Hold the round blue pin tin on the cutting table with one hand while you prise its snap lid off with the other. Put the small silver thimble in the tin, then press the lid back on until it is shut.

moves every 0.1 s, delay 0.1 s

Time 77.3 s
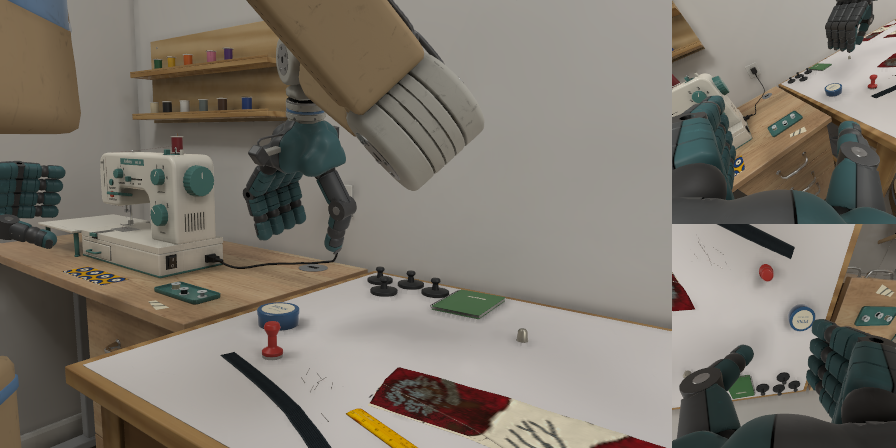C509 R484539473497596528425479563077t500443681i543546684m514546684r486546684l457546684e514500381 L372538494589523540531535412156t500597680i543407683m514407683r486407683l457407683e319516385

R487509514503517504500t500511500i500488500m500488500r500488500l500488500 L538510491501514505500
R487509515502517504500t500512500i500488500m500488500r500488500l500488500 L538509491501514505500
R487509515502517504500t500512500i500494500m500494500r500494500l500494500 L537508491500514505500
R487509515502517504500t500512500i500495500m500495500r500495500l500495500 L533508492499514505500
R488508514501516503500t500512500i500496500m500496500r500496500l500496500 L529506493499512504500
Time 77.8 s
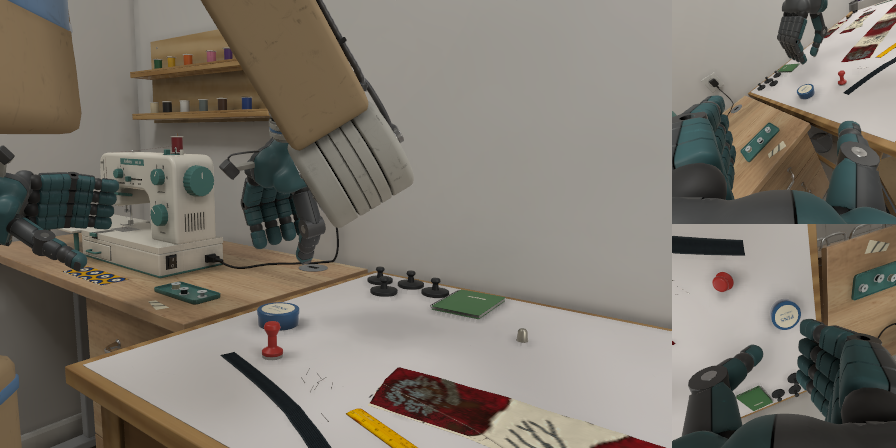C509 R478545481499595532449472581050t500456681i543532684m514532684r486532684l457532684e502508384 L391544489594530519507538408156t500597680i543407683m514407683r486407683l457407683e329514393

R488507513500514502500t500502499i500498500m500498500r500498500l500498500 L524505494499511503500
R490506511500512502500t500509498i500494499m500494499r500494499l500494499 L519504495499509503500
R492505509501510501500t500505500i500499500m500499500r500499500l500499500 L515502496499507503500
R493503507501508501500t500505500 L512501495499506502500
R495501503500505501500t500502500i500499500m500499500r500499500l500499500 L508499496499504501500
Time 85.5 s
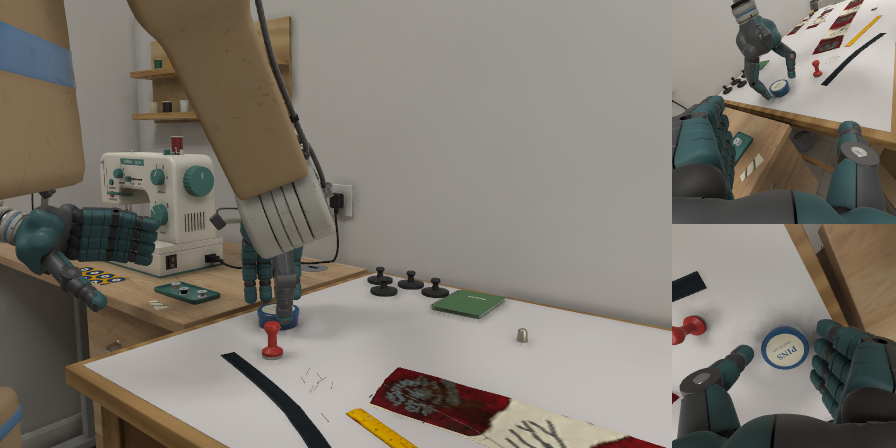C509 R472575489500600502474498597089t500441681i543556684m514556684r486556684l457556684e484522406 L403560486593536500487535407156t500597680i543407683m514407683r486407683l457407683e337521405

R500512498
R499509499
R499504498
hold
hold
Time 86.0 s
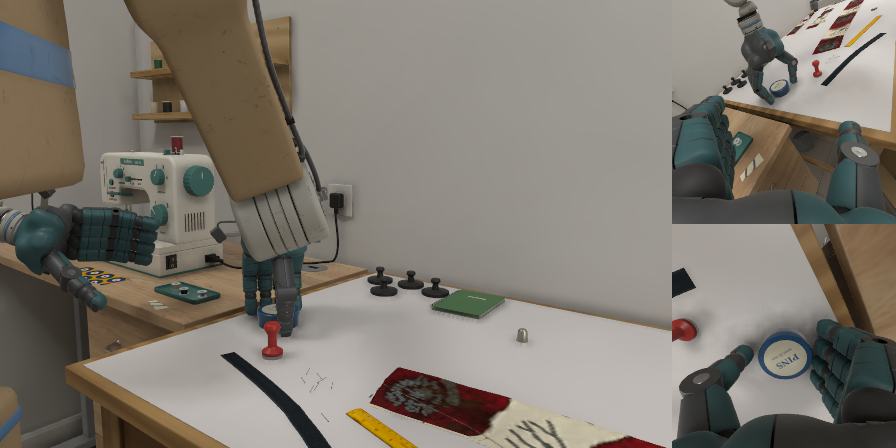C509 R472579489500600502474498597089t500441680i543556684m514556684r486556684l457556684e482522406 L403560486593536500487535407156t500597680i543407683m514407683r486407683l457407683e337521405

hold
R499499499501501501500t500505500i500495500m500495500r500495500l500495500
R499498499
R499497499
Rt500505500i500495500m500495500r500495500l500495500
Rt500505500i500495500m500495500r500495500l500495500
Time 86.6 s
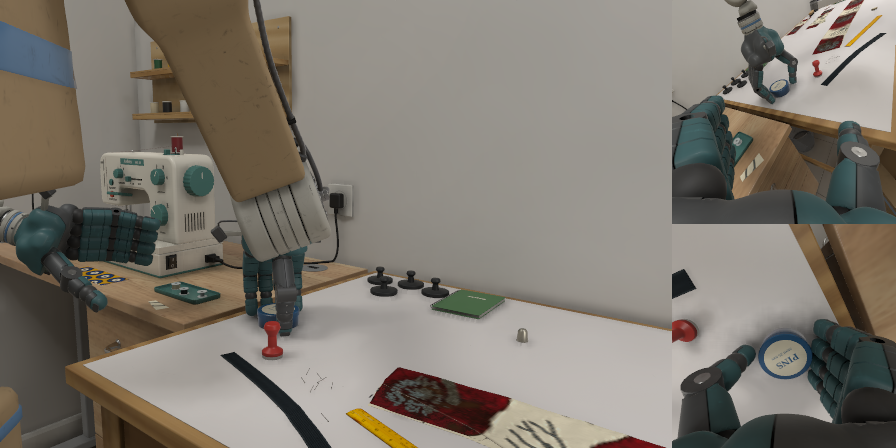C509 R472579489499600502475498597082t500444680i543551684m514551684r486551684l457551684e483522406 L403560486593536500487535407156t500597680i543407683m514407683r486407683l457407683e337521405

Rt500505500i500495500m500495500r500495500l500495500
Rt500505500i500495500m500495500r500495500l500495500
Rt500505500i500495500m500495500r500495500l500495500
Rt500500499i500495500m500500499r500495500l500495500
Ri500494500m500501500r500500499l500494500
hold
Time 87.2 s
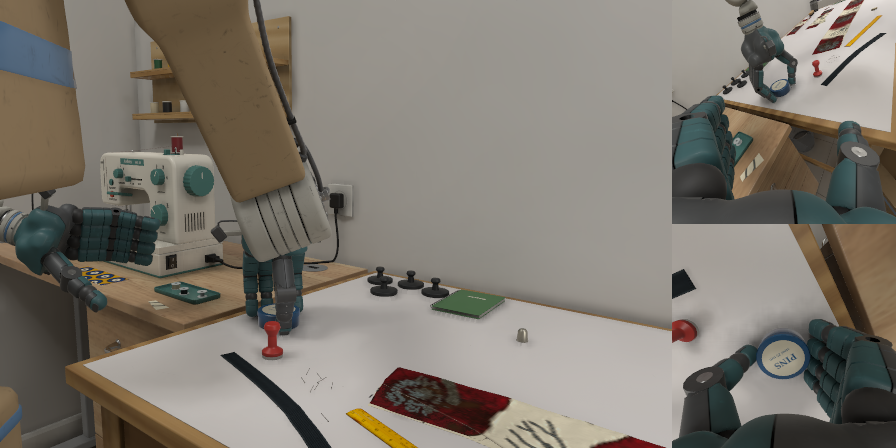C509 R472579489499600502475497597071t500448680i543545684m514545684r486545684l457545684e483522405 L403560486593536500487535407156t500597680i543407683m514407683r486407683l457407683e337521405

Rr500501500
Rt500501501i500495500l500495500
Ri500494500l500494500
hold
Rt500501500
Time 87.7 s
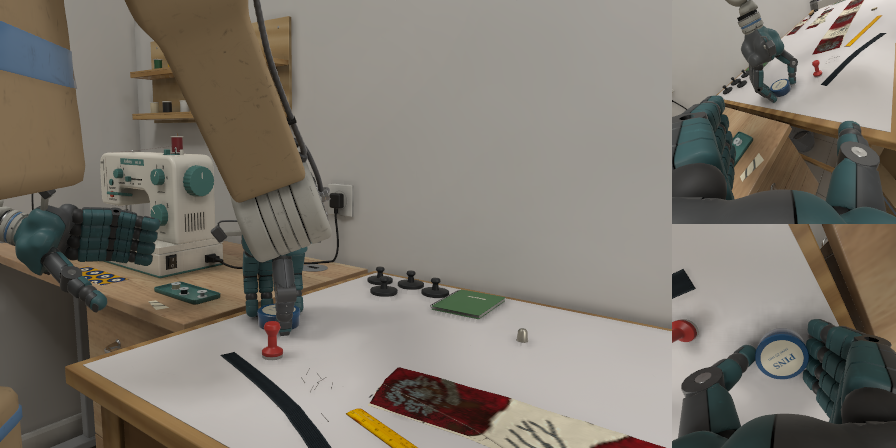C509 R472579489499600503475497597072t500446680i543543684m514543684r486543684l457543684e483522405 L403560486593536500487535407156t500597680i543407683m514407683r486407683l457407683e337521405

Rt500500499
hold
hold
Rt500503500i500498499m500498499r500498499l500498499
Rt500509500i500496499m500496499r500496499l500496499
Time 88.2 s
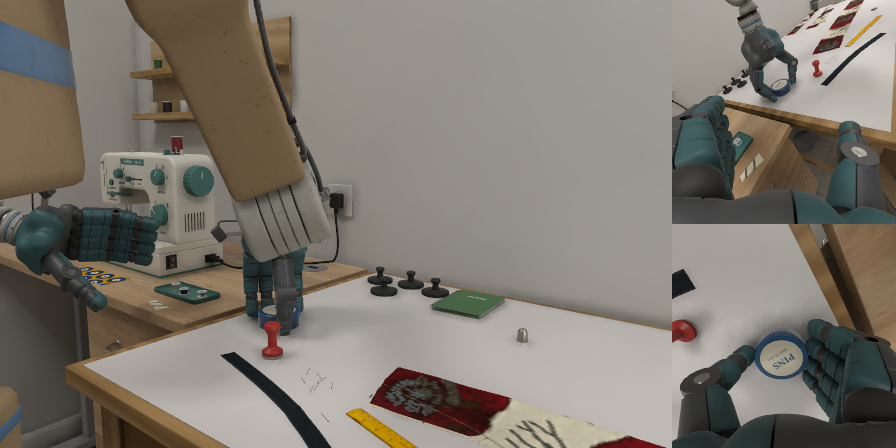C509 R472579489499600503475497597072t500445680i543542684m514542684r486542684l457542684e483522405 L403560486593536500487535407156t500597680i543407683m514407683r486407683l457407683e337521405

Rt500514499i500494499m500494499r500494499l500494499
Rt500515499i500494499l500494499
Rt500515499i500493499m500493499r500493499l500493499
hold
hold
R499485498506500499500
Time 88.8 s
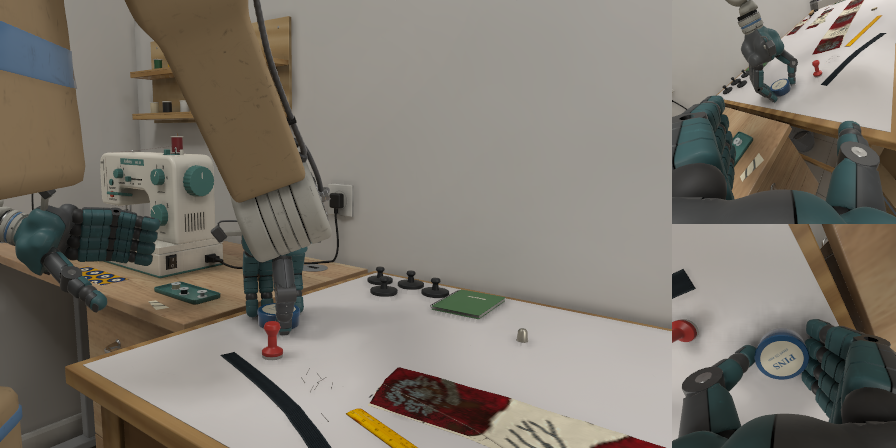C509 R472579489499600503475497597068t500447680i543541683m514541683r486541683l457541683e483522405 L403560486593536500487535407156t500597680i543407683m514407683r486407683l457407683e337521405

R496472496511499499500
R484470489512499501500
R470476483510500504500
R458486478506500506500
R453495476503499507500
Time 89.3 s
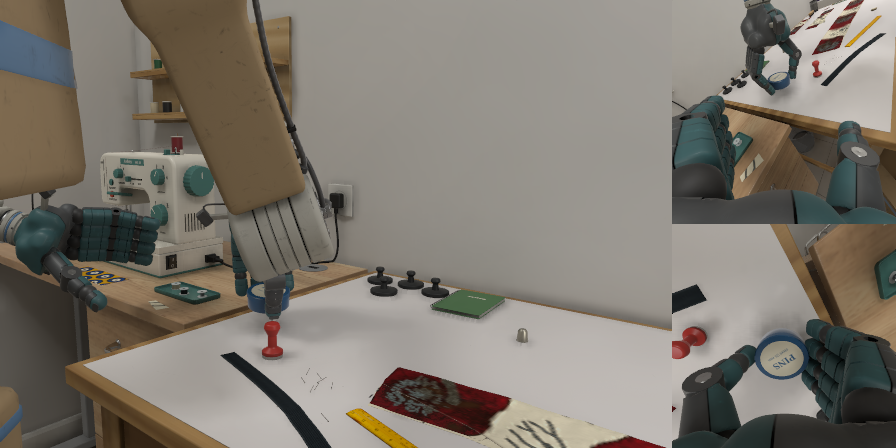C509 R466568485498598519475481595068t500447680i543541683m514541683r486541683l457541683e482527395 L403560486593536500486535407156t500597680i543407683m514407683r486407683l457407683e337521405

R451500476501498507500
R452501476500499507500
R456504477498499505500
R462509481495499501500
R476513489491500496500
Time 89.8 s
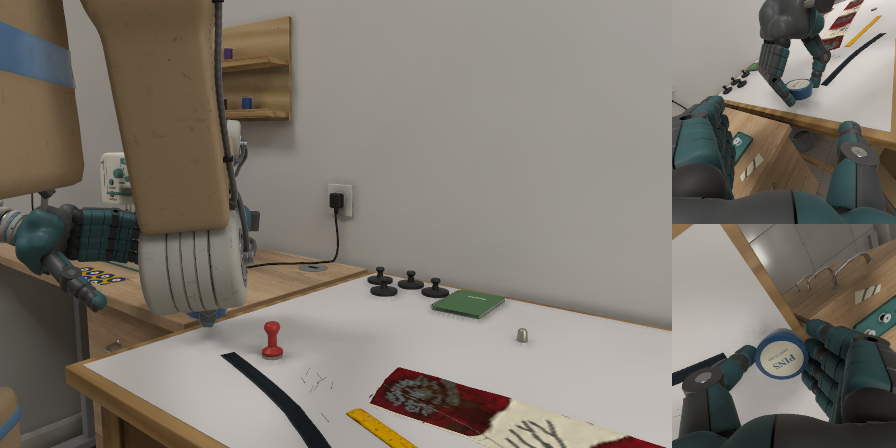C509 R441568473486597521476476594068t500447680i543541683m514541683r486541683l457541683e461533382 L403560486593536500486535407156t500597680i543407683m514407683r486407683l457407683e337521405

R490514497489500492500
R498513500490500491500
R499511500492500493500
R499511499495500496500
R500512499498500498500
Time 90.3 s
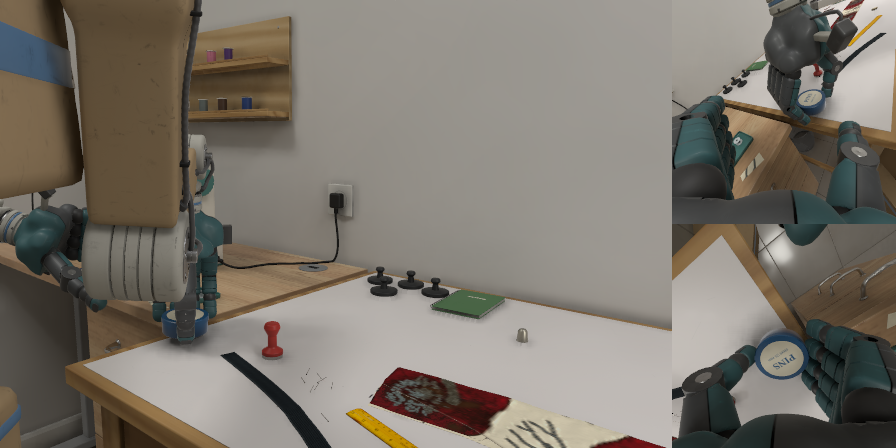C509 R435576471498600504474495597068t500447680i543541683m514541683r486541683l457541683e448531389 L403560487593536500487535407156t500597680i543407683m514407683r486407683l457407683e337521405

R501507499
R500502499
hold
hold
hold
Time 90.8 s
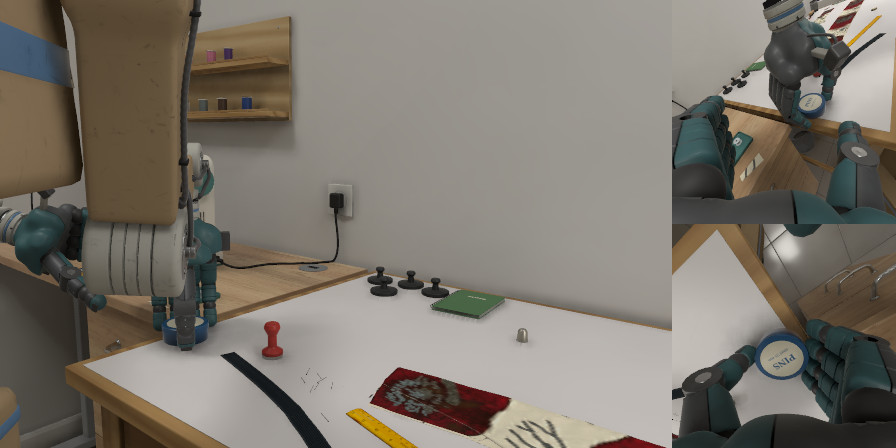C509 R435579471500600501474499597068t500447680i543541683m514541683r486541683l457541683e447531390 L403560486593536500487535407156t500597680i543407683m514407683r486407683l457407683e337521405

R500500498 L514504497
R500498498 L528510494
L537513493
R501498499 L535514493
L528515495
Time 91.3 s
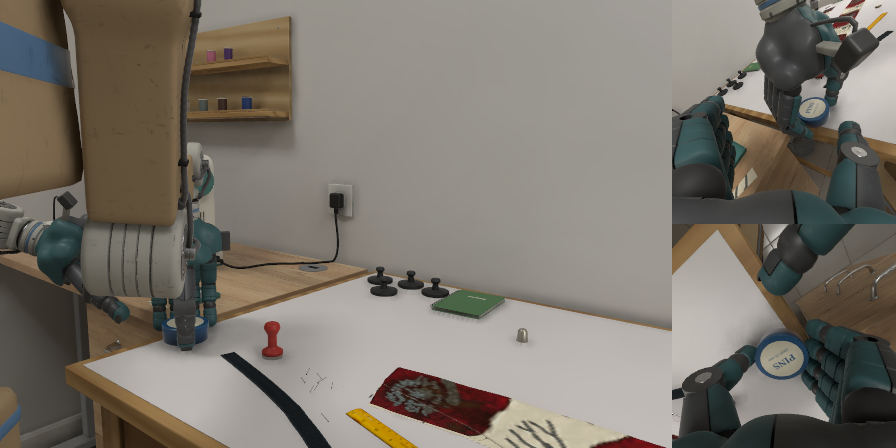C509 R435579471499600502474498597068t500448680i543541683m514541683r486541683l457541683e447531390 L415565485594535500486535407156t500597680i543407683m514407683r486407683l457407683e344521405

L519517497
L509515499
L503512500500500501500
L500506500
hold
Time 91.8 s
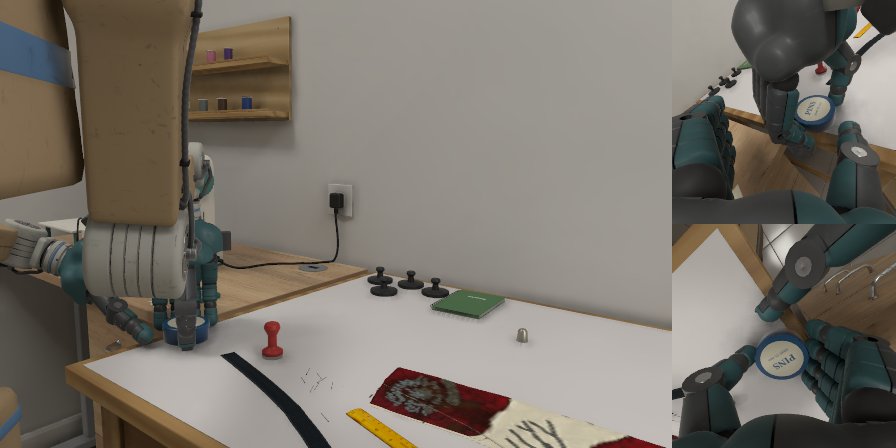C509 R435579471499600502474498597068t500448680i543541683m514541683r486541683l457541683e447531389 L422573484593536499486535407156t500597680i543407683m514407683r486407683l457407683e349518409

hold
hold
hold
L500497498
hold
hold
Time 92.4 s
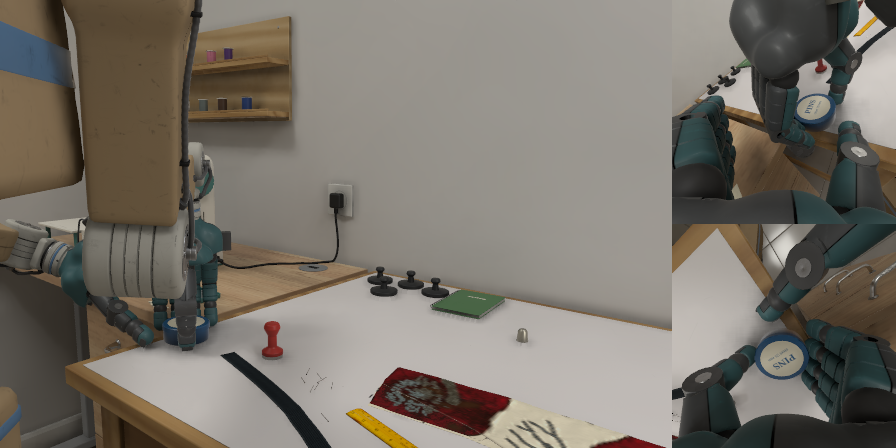C509 R435579471499600502474498597068t500448680i543541683m514541683r486541683l457541683e447531389 L423574484593536499486535407156t500596680i543407683m514407683r486407683l457407683e349518409

hold
L499500498
L499502498
hold
L499501498
hold
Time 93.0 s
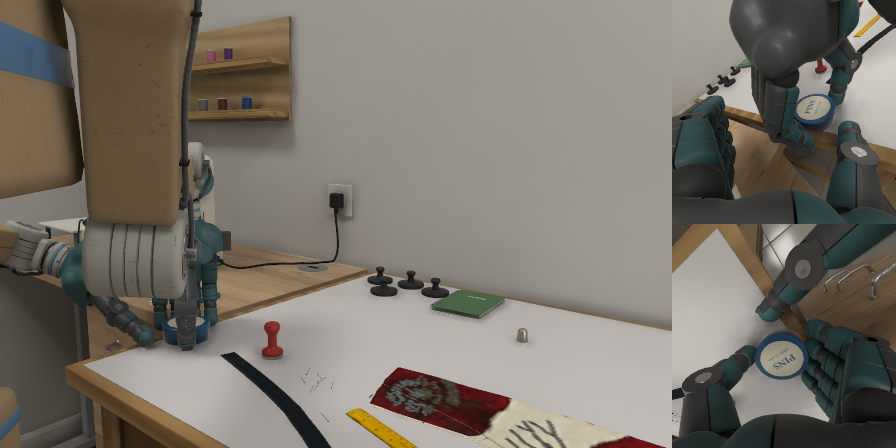C509 R435579471499600502474497597068t500448680i543541683m514541683r486541683l457541683e447531389 L423574484593536499486534407156t500596681i543407683m514407683r486407683l457407683e349517410

hold
L504498500
L509496503
L512495504
L510496503
L505497501
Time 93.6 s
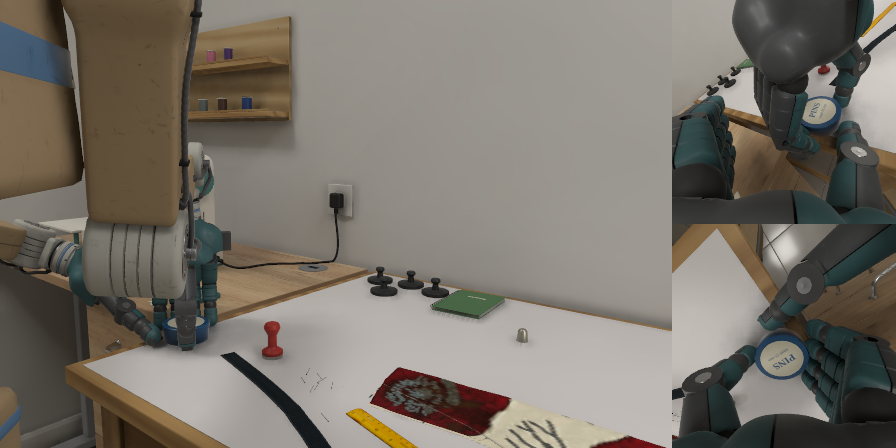C509 R435579471499600502474498597068t500448680i543541683m514541683r486541683l457541683e447531389 L426574486593536499486534407156t500596680i543407683m514407683r486407683l457407683e350516412

hold
hold
Rt500517498i500492499m500492499r500492499l500492499 L503496500t500498501
Rt500521497i500491498m500491498r500491498l500491498 L506495501
Rt500522497 L506493502t500497501
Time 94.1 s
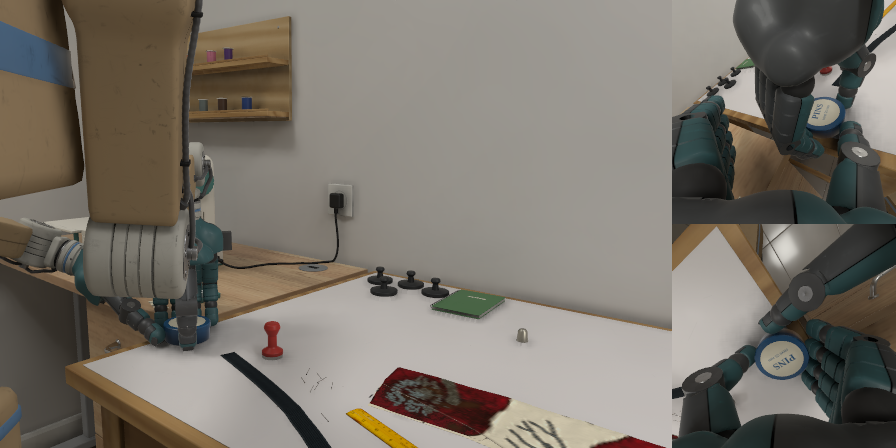C509 R436579471499600502474497597068t500448680i543541683m514541683r486541683l457541683e447531389 L427574487593537499485535407156t500598679i543407683m514407683r486407683l457407683e351514414

L504491501t500496502
Ri500491499m500491499r500491499l500491499 L504489500t500494503
L503489499t500493504
L503490499t500492504
L504491500t500491504
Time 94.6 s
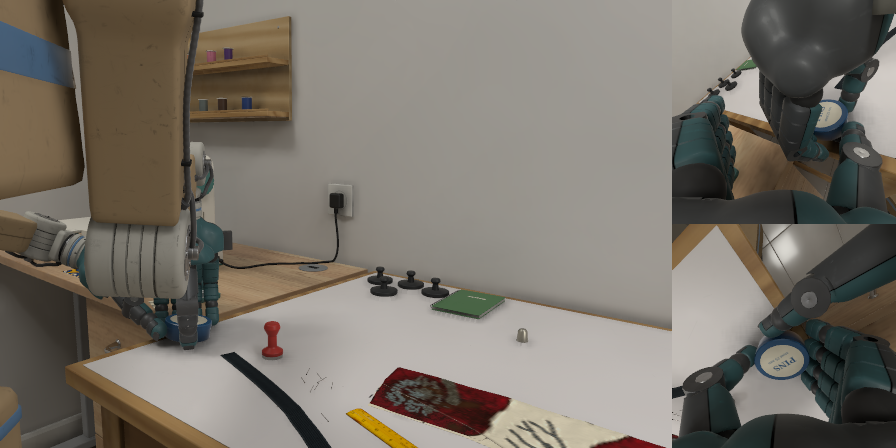C509 R436579471499600503474497597065t500449680i543540683m514540683r486540683l457540683e448531390 L429571487593537498484535408156t500601678i543407683m514407683r486407683l457407683e352514413

L504491500t500490504
Lt500490504
L501497499t500490505
L498503497t500490505
L495506496
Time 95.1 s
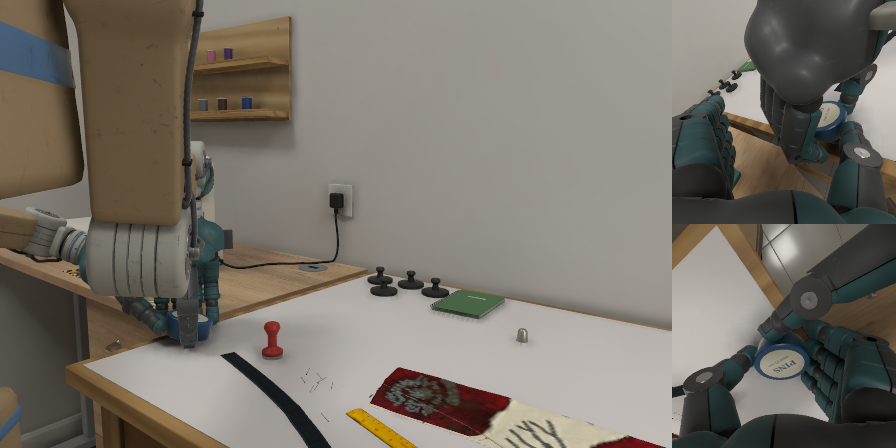C509 R436578471499600503474497597064t500450680i543540683m514540683r486540683l457540683e448531390 L429570487593537498484535408156t500598679i543407683m514407683r486407683l457407683e352514413

L494506495t500491504
L495504496
Lt500495502
Lt500497501
Lt500498501
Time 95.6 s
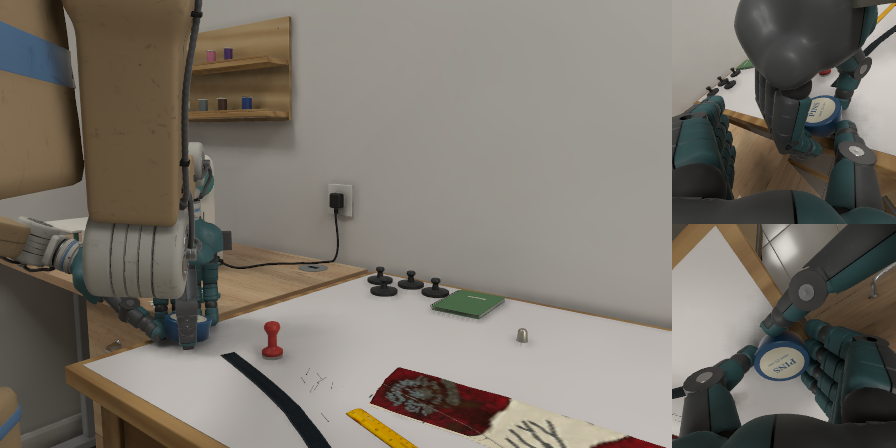C509 R436579471500600503474497597064t500450680i543540684m514540684r486540684l457540683e447531389 L427573486593536498485534407156t500592682i543407683m514407683r486407683l457407683e351515412

Lt500499500
Lt500501500
Rt500514499i500493499m500493499r500493499l500493499 L499498498t500502499i500503500m500503500r500503500l500503500
Rt500505500i500498500m500498500r500498500l500498500 L495496496t500503499i500509500m500509500r500509500l500509500
Rt500499500i500501500m500501500r500501500l500501500 L490494493i500512500m500512500r500512500l500512500
R499499497t500499500i500502500m500502500r500502500l500501500 L485492492t500502499i500511500m500511500r500511500l500511500
R499499497t500499500i500502500m500502500r500502500l500502500 L482492492i500511500m500511500r500511500l500511500
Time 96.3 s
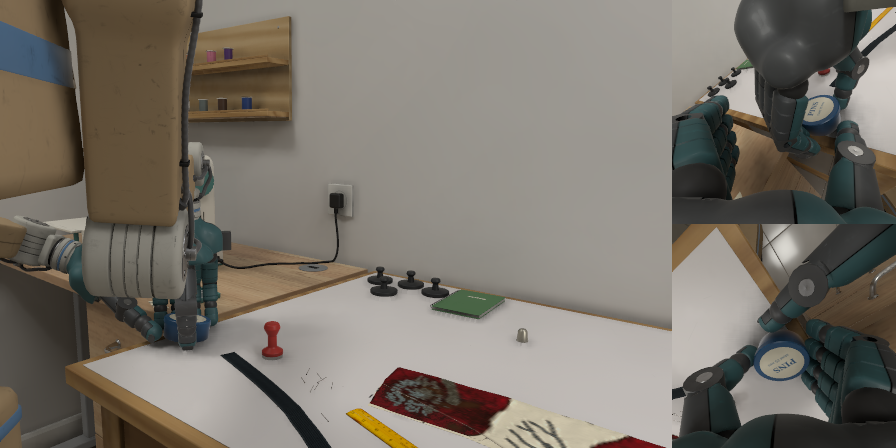C509 R435579471499600503474497597066t500449680i543541684m514541684r486541684l457541684e447531389 L425572485593537499486535407155t500595681i543415684m514415684r486415684l457415684e350517409

Rt500498500i500502500m500502500r500502500l500502500 L479493495t500494501i500499500m500499500r500499500l500499500
R500496498501500500500t500494500i500507500m500507500r500507500l500507500 L478494498t500499500i500500499m500500499r500500499l500500499
R500482498504500502500t500487500i500513500m500516500r500516500l500513500 L477495501t500494499i500503500m500503500r500503500l500503500
R501467498507500505500t500490501i500512500m500513500r500513500l500512500 L478495500500501499500t500491499i500504500m500504500r500504500l500504500
R510459498509502507500t500494501m500508500r500508500 L481496495501502499500t500491499i500504500m500504500r500504500l500504500
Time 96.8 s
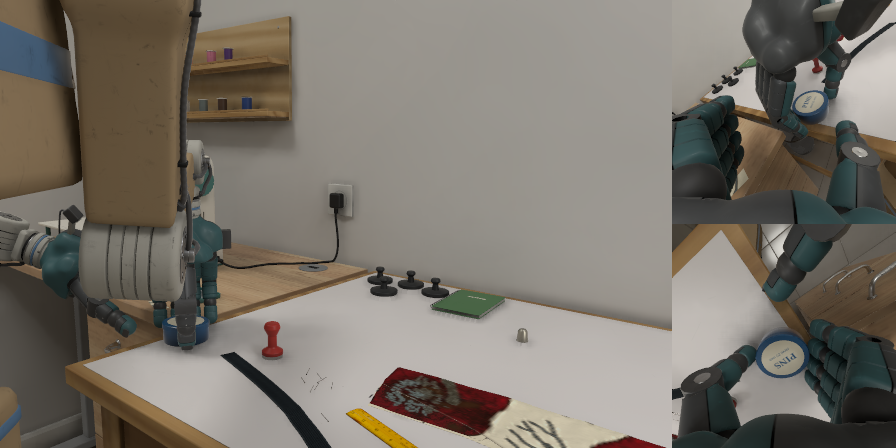C509 R436576470498600505474495597079t500444680i543549684m514549684r486549684l457549684e447532388 L414570484593537500486535407145t500592682i543422684m514422684r486422684l457422684e344521405

R523460497508505506500t500499500 L485497489501504499500t500491499
R538473498506508503500t500502500m500501500r500501500 L493498485501505499500i500501500m500501500r500501500l500501500
R550490499504511500500 L498498484502505500500t500493502i500505501m500505501r500505501l500505501
R555498499503512498500 L501499484501505500500t500500499i500500499m500500499r500500499l500500499
R555499498502512497500 L501499486501504499500t500497499i500499500m500499500r500499500l500499500
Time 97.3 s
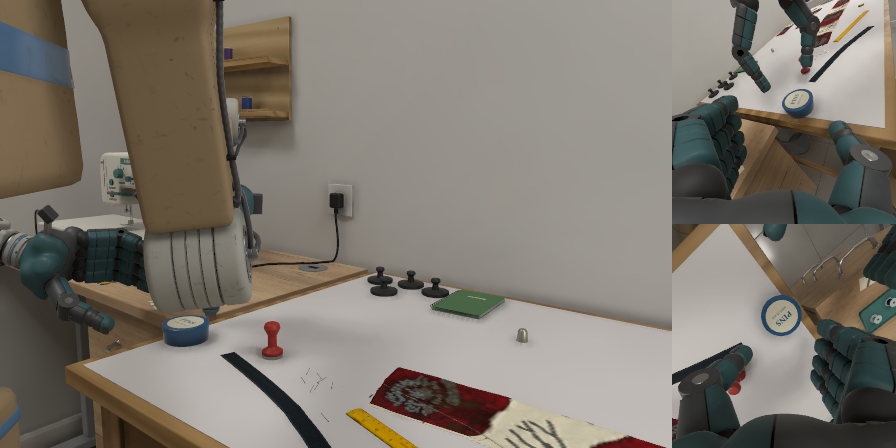C509 R453561470493598520488480597091t500440680i543556684m514556684r486556684l457556684e475531383 L407569478593536494480537409127t500580682i543427684m514427684r486427684l457427684e341523403

R554498499502512497500 L500499487501504499500t500499499
R554498499503513497500 L500499488501504499500i500500501m500500501r500500501l500500501
R554498499503513497500 L500498490501503499500t500494502i500504501m500504501r500504501l500504501
R554498498503512497500 L500498491500502499500t500499500i500501500m500501500r500501500l500501500
R554497499503512497500 L500498494500501500500t500495501i500501500m500501500r500501500l500501500
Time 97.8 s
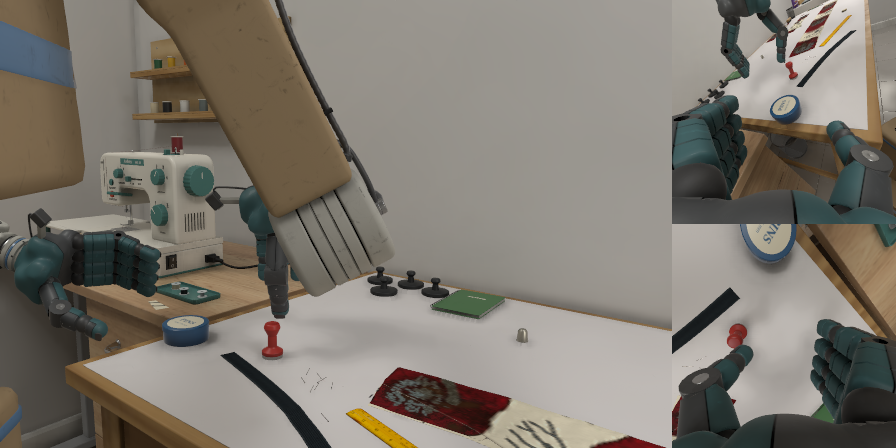C509 R480561470502597524507476597091t500440680i543556684m514556684r486556684l457556684e500523378 L408569473593535489475539411125t500578681i543427684m514427684r486427684l457427684e341524401

R554498499503512497500 L500499497500501500500t500492501i500502500m500502500r500502500l500502500
R553498499502512497500 L499499499t500494501i500502500m500502500r500502500l500502500
R553497499502512498500 Lt500503498i500498499m500498499r500498499l500498499
R554497499501512499500 Lt500506498
R554497499500512500500
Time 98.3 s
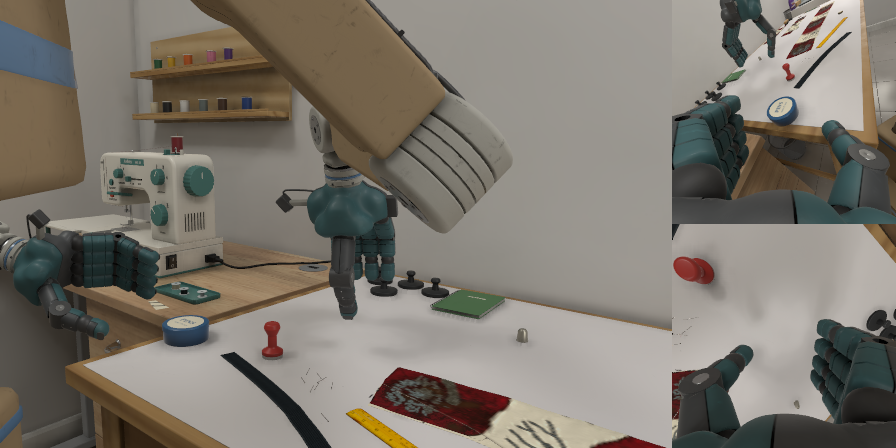C509 R509562470512596525528472592091t500440680i543556684m514556684r486556684l457556684e523505373 L408569471593534487474539412118t500572682i543429684m514429684r486429684l457429684e341524401

R554497499500512501500
R554497499500512501500
R553497499500512501500 Lt500501500
R553497499500512501500
R553496499500512501500
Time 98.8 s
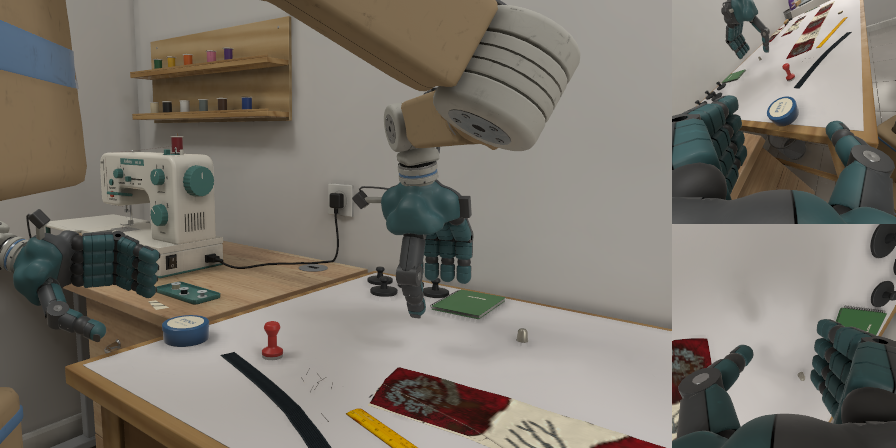C509 R539562469515597521548474584091t500440680i543556684m514556684r486556684l457556684e536487373 L408569471593534487474539412125t500577680i543426683m514426683r486426683l457426683e341524401

R553496499500511500500
R551497499500511500500
R548497498500511500500
R541498498500509500500
R533498498499507500500
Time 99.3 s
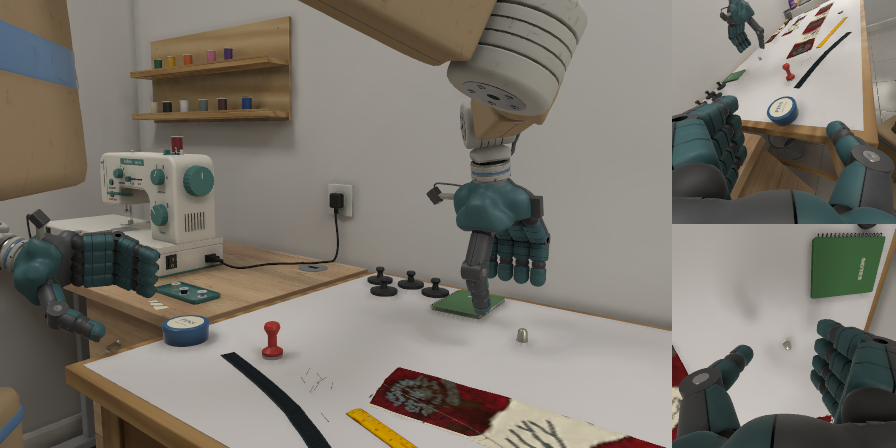C509 R570562469516597516567477571091t500440680i543556684m514556684r486556684l457556684e538480380 L408569472593535487474539412126t500578680i543426683m514426683r486426683l457426683e341524401

R518498498500504499500
R504498499
R498498498500500499500
hold
hold
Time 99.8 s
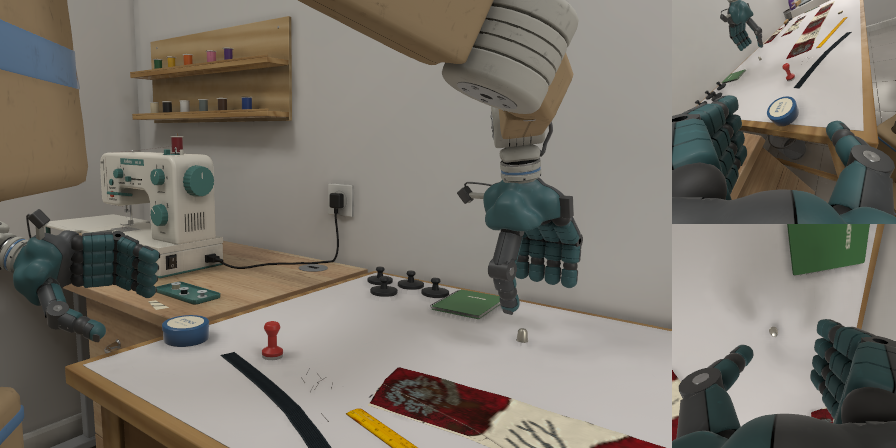C509 R577562469517598515571478567091t500440680i543556684m514556684r486556684l457556684e538480382 L408569471593534487474539412126t500578680i543426683m514426683r486426683l457426683e341524401

hold
hold
R498497499
hold
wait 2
R498504499497500503500t500505500i500495500m500495500r500495500l500495500 L513501497500501497500t500494500i500506500m500506500r500506500l500506500
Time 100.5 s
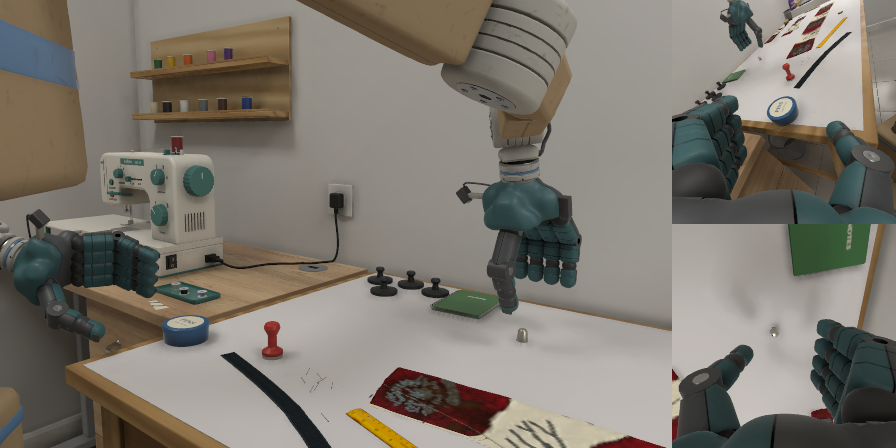C509 R577562469517597515571478567091t500440680i543556684m514556684r486556684l457556684e538481382 L408569472593534487474539412126t500578680i543426683m514426683r486426683l457426683e341524401

R497512500495500506500t500511500i500489500m500489500r500489500l500489500 L528503496499503494500t500489500i500512500m500512500r500512500l500512500
R496518502493500508500t500512500i500488500m500488500r500488500l500488500 L537505495498504493500t500488500i500513500m500513500r500513500l500513500
R495519501493500508500t500512500i500488500m500488500r500488500l500488500 L537506495499504494500t500488500i500513500m500513500r500513500l500513500
R494517501494500507500t500512500i500488500m500488500r500488500l500488500 L534506494499503495500t500488500i500506500m500506500r500506500l500506500
R495516499495501505500t500512500i500488500m500488500r500488500l500488500 L528505493t500495500i500506500m500506500r500506500l500506500
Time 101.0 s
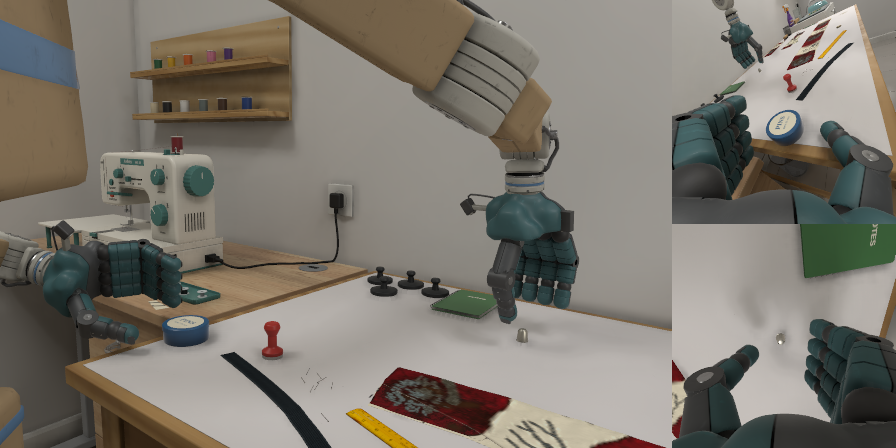C509 R576569470506600505572492569069t500450681i543544684m514544684r486544684l457544684e532486395 L423572470595525482473540412102t500567680i543439683m514439683r486439683l457439683e348518409

R495515498497501503500t500512500i500487500m500487500r500487500l500487500 L522504493t500495500i500504500m500504500r500504500l500504500
R496513497499500501500t500512500i500493500m500493500r500493500l500493500 L516502494501500500500t500499500i500501500m500501500r500501500l500501500
R498506497t500512500i500494500m500494500r500494500l500494500 L509499496t500494500i500502500m500502500r500502500l500502500
Rt500503499i500498499m500498499r500498499l500498499 L502498497t500498500
R499496498t500508498i500494499m500494499r500494499l500494499 Lt500497500
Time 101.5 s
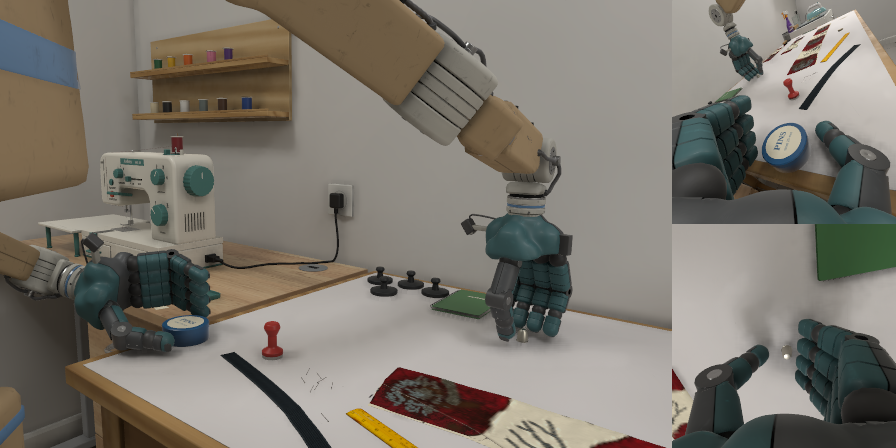C509 R574578470499600500572500569039t500465681i543530684m514530684r486530684l457530684e526487406 L434575468595522480472540413091t500561680i543444683m514444683r486444683l457444683e354512416

Rt500501500i500499500m500499500r500499500l500499500 Lt500494500i500504500m500504500r500504500l500504500
Rt500506499i500498500m500498500r500498500l500498500 Lt500498500i500501500m500501500r500501500l500501500
Rt500501500
R498496497t500502500 Li500499500m500499500r500499500l500499500
Rt500506498i500497499m500497499r500497499l500497499 L498495496
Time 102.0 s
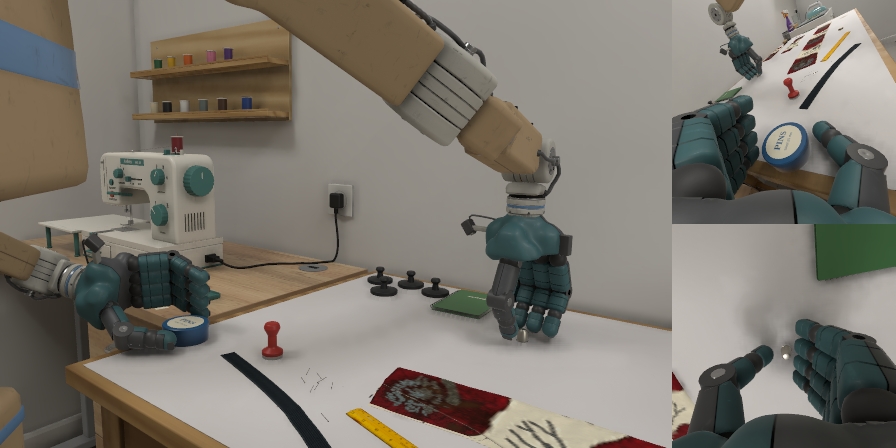C509 R574578471500600500572500569030t500470680i543526683m514526683r486526683l457526683e526487406 L434575468595523480472540413084t500557680i543447683m514447683r486447683l457447683e354512416

R498496497t500500501i500501500m500501500r500501500l500501500
R498496497i500501500m500501500r500501500l500501500
hold
hold
R498498497t500505500i500496500m500496500r500496500l500496500 Lt500495500i500505500m500505500r500505500l500505500
hold
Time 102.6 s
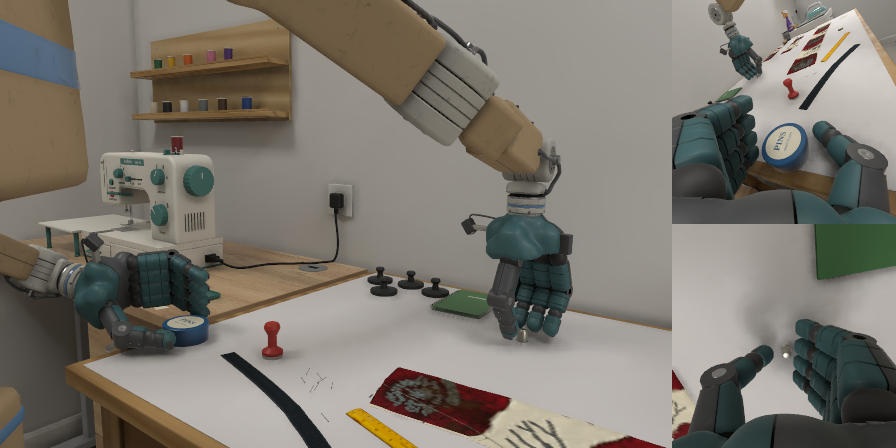C509 R575578470500600500572500569030t500471681i543526683m514526683r486526683l457526683e527487405 L434575468595523480472540413084t500557680i543447683m514447683r486447683l457447683e353513414

R498498496t500505500 Lt500495500i500505500m500505500r500505500l500505500
Rt500505500i500496501m500496501r500496501l500496501 Lt500495500i500505500m500505500r500505500l500505500
Rt500505500i500496501m500496501r500496501l500496501 Lt500495500i500505500m500505500r500505500l500505500
Rt500505500i500496500m500496500r500496500l500496500 Lt500495500i500505500m500505500r500505500l500505500
Rt500505500i500494500m500494500r500494500l500494500 Lt500495500i500505500m500505500r500505500l500505500
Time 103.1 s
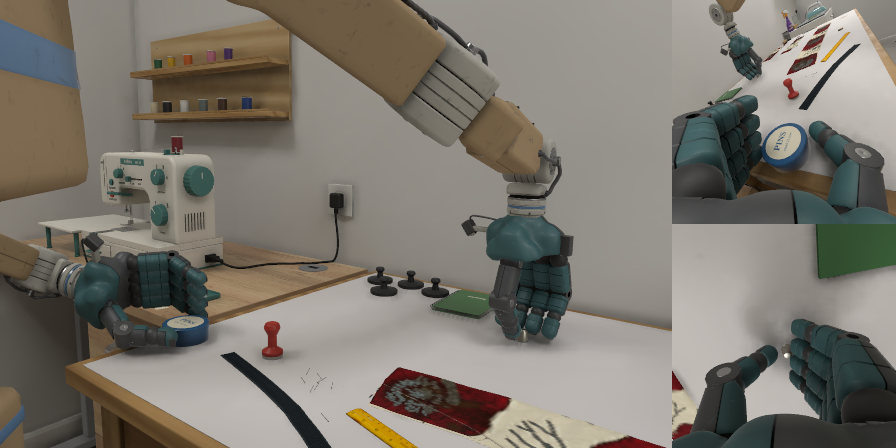C509 R575578470500600500572500569017t500478680i543520684m514520684r486520684l457520684e527488405 L434575468595523480472540413071t500550680i543454683m514454683r486454683l457454683e353513414

Rt500505500i500494500m500494500r500494500l500494500 Lt500495500i500505500m500505500r500505500l500505500
Rt500505500i500495500m500495500r500495500l500495500 Lt500499500i500505500m500505500r500505500l500499500
Rt500505500i500495500m500495500r500495500l500495500 Li500505500m500505500r500505500l500499500
Rt500505500i500494500m500494500r500494500l500494500 Li500505500m500505500r500505500
Rt500499500r500500499
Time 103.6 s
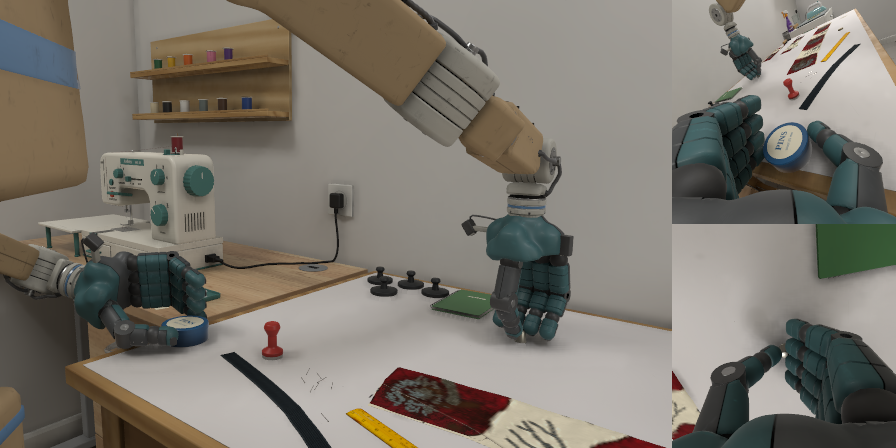C509 R575578470500600500572500569003t500483681i543512684m514512684r486512684l457512684e527488405 L434575468595523480472540413065t500549680i543459684m514459684r486459684l457459684e353513414

Rt500503499i500499499m500499499r500500499l500499499 Lt500499500i500505500m500505500r500505500
Rt500506497i500499499m500499499r500500499l500499499 Lt500499500i500505500m500505500r500505500
Rt500510496i500498499m500498499r500499499l500498499 Li500505500m500505500r500505500
Rr500498499 Lt500499500i500505500m500505500r500505500
Ri500497499m500497499r500497499l500497499 L499497497i500505500m500505500r500505500
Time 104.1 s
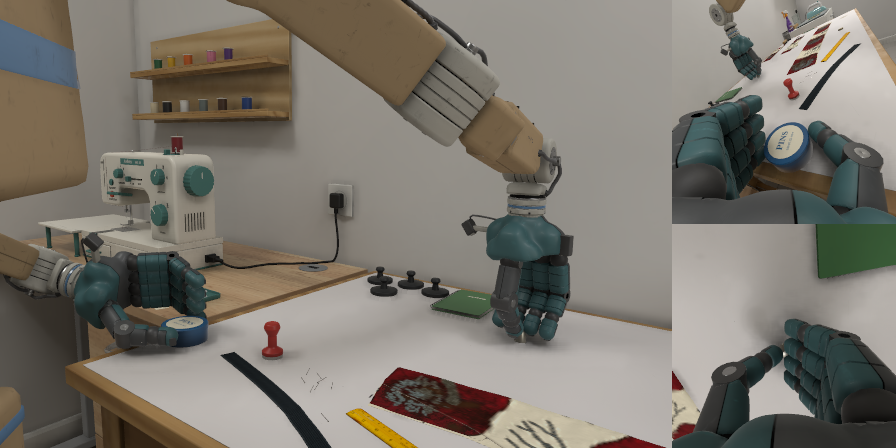C509 R575578470500600500572500569000t500486680i543511684m514511684r486511684l457511684e527488405 L434575468595523480472540413065t500550681i543460684m514460684r486460684l457460684e353513414

Lt500499500i500506500m500506500r500506500
Rt500501500i500499499m500499499r500499499l500499499 Li500501500m500501500r500501500l500501500
Lt500495499i500502499m500502499r500502499l500502499
Lt500492499i500503499m500503499r500503499l500503499
Ri500499500m500499500r500499500l500499500 Lt500490499i500504499m500504499r500504499l500504499
Lt500491499
hold
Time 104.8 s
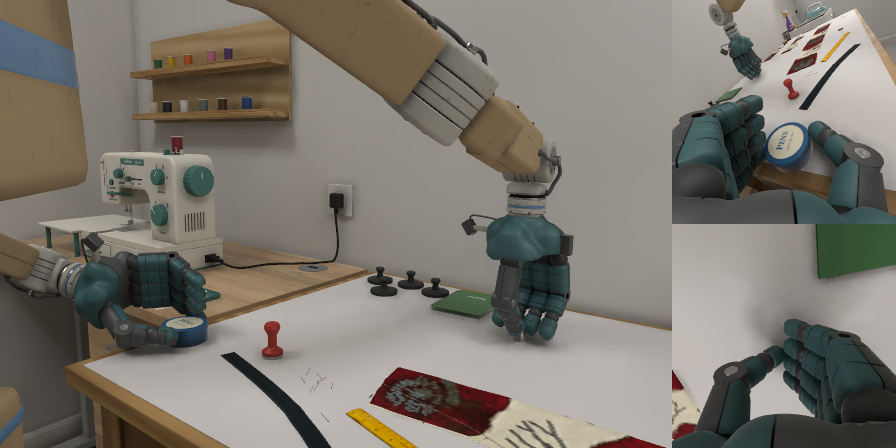C509 R575578470500600500573500569000t500488679i543510683m514510683r486510683l457510683e527488405 L434575468595523480472540413063t500549680i543460684m514461684r486461684l457460684e353513414

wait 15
Rt500501500i500500499m500500499r500500499l500500499
Rt500496501i500504500m500504500r500504500l500504500
Rt500491501i500508500m500508500r500508500l500508500
Rt500489501i500509500m500508500r500508500l500509500
Rm500508501r500508501
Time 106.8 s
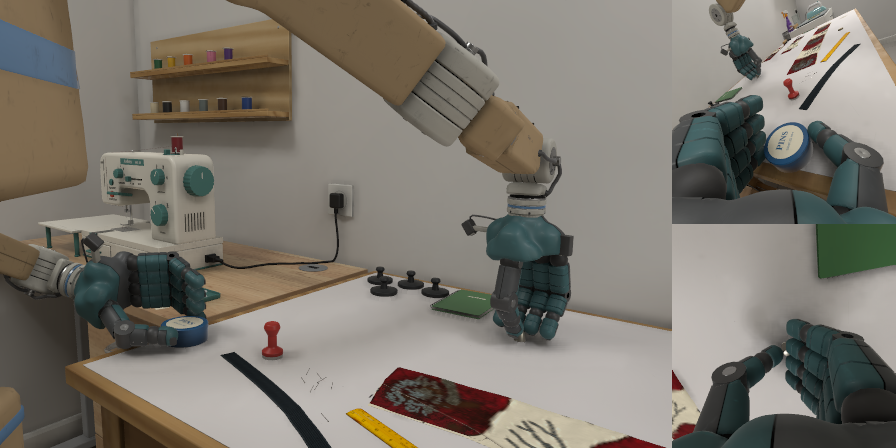C509 R575578470500600500573500569006t500484680i543515683m514515683r486515683l457515683e526488405 L434575468595523480472540413063t500549680i543460684m514461684r486461684l457460684e353513414

Ri500504500m500504500r500504500l500504500
hold
hold
R498497498
R498498498
R498499498
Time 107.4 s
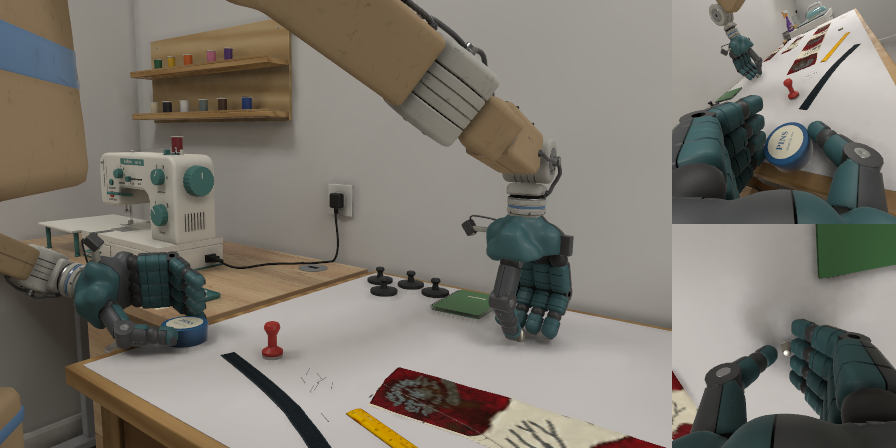C509 R575578470500600500573500569018t500477680i543521683m514521683r486521683l457521683e526488405 L434575468595523480472540413063t500549680i543460684m514460684r486460684l457460684e353513414

R498500498
hold
hold
hold
Rt500505500i500496500m500496500r500496500l500496500
hold
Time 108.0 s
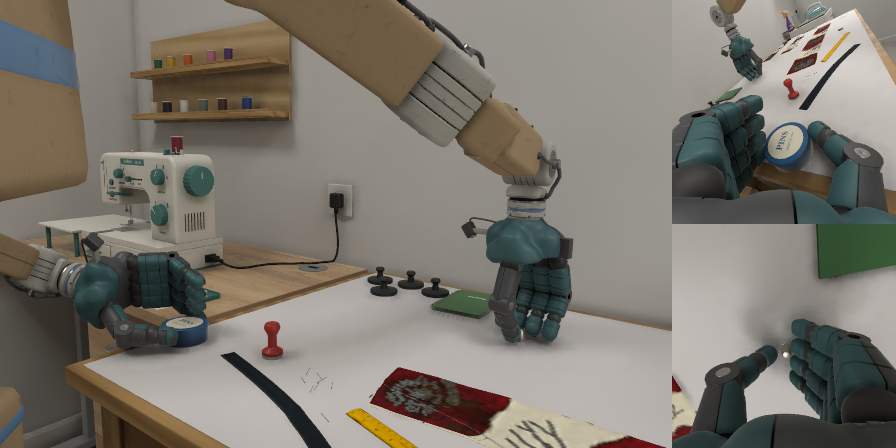C509 R575579470500600500572500569017t500477680i543520683m514520683r486520683l457520683e526488406 L434575468595523480472540413063t500549680i543460684m514460684r486460684l457460684e353513414

Rt500505500i500496500m500496500r500496500l500496500
Rt500505500i500496500m500496500r500496500l500496500
Rt500505500i500496500m500496500r500496500l500496500
Rt500505500i500496500m500496500r500496500l500496500
Rt500505500i500496500m500496500r500496500l500496500
